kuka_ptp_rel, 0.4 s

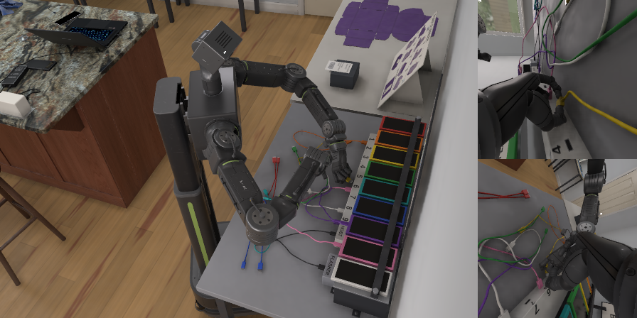R joints 65 75 -70 132 91 -51 -43, 407 -176 140, 34 1 -94, -1 100 0, 16, tips 14 19 91, 14 59 91, 5 37 62, -8 34 55, -18 33 50. L joints 68 18 -93 85 93 -28 -85, 509 -121 20, 55 -38 -74, 57 82 0, 4, tips 13 -27 91, 22 -49 92, 5 -39 52, -8 -37 46, -19 -36 42. Torso joints 743. Base. Camera 199 -1282 1370, -5 70 -71, 99 -4 -11

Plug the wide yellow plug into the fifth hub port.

R: GRIP(16.1)
L: PTP_REL {A1 -0.12, A2 0.22, A3 -0.14, A4 0.34, A5 -0.97, A6 1.06, A7 1.60}
L: GRIP(0.0)
L: SET_thumb({thumb_x 1.5, thumb_y -0.3, thumb_z -0.5})
L: SET_ring({ring_x 0.1, ring_y -0.3, ring_z 1.1})
L: SET_little({little_x 0.8, little_y 1.0, little_z 1.0})
